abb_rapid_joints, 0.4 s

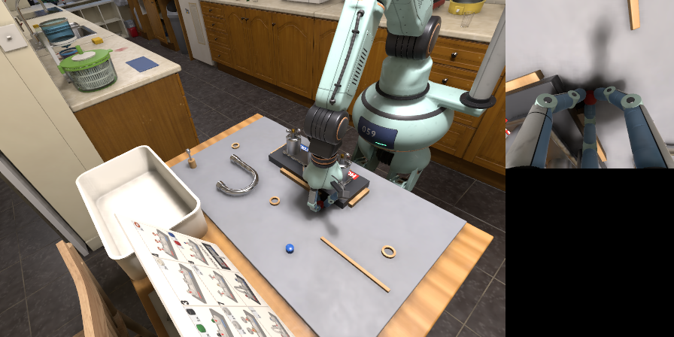R joints -10 39 103 -1 33 60, 492 92 887, 1 0 -100, 66 -75 0, 15, tips 0 -15 146, 14 8 146, -13 8 146. Torso joints 314. Base. Camera 896 406 1472, -41 -63 -66, -77 62 -12
MoveAbsJ [-10.3,39.1,102.8,-1.3,32.9,59.9], vmax, fine, tool0;
g_MoveTo 14.7;
Set_thumb [0.0,-15.1,146.0];
Set_index [14.1,7.7,145.9];
Set_middle [-12.8,7.7,146.1];
Set_torso [313.9];
Set_base [0.0,0.0,0.0];

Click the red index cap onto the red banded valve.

MoveAbsJ [-10.3,37.5,103.1,-1.2,34.2,55.9], vmax, fine, tool0;
g_MoveTo 0.0;
Set_thumb [0.0,-6.7,142.0];
Set_index [3.2,1.6,140.1];
Set_middle [-1.6,1.1,139.9];
Set_base [-0.1,0.0,0.0];
